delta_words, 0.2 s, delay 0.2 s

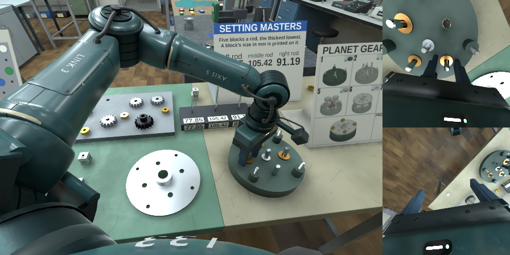R 430 109 74, 0 100 0, -86 0 51, 110. L 156 399 307, 1 100 0, -79 1 -62, 39. Base. Head 30 43. Camera 444, 0 69 73, 100 0 0

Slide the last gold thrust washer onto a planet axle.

L up 11 open 1 B500500500 E500500
